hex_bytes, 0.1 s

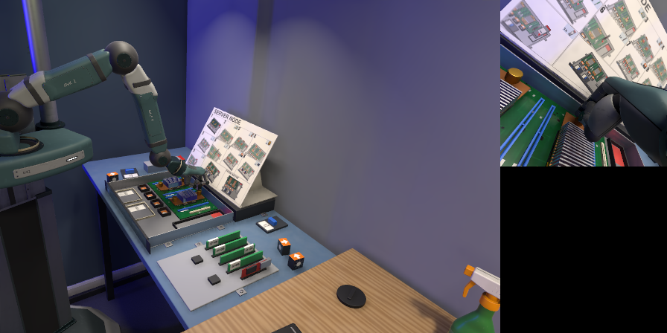R -145 656 1221, 23 96 13, 84 -26 47, 0, tips 21 44 80, 18 46 124, 6 44 75. Base. Camera 1548, 4 40 92, 100 -9 0

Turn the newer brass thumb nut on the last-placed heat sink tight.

7D67FF8017F8800815FFF800800800800800800800800800800800800
